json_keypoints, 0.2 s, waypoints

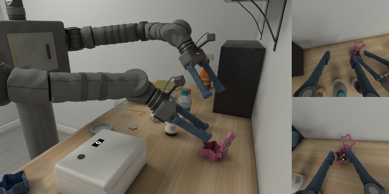R 786 102 80, 76 35 -55, 42 -91 0, 42. L 767 239 169, 65 -17 -74, -25 -97 0, 70. Camera 920 -418 385, -52 78 -35, 84 55 0
{"right": {"points": [695.3, 59.8, 146.3, 773.3, 130.0, 80.4, 799.3, 73.6, 80.4]}, "left": {"points": [689.2, 259.6, 257.7, 756.0, 195.5, 169.1, 778.5, 283.0, 168.8]}}

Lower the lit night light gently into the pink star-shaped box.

{"right": {"points": [665.4, 56.6, 204.9, 731.0, 128.5, 126.7, 762.4, 66.9, 127.0]}, "left": {"points": [689.1, 259.8, 257.7, 756.0, 195.7, 169.0, 778.5, 283.3, 168.8]}}
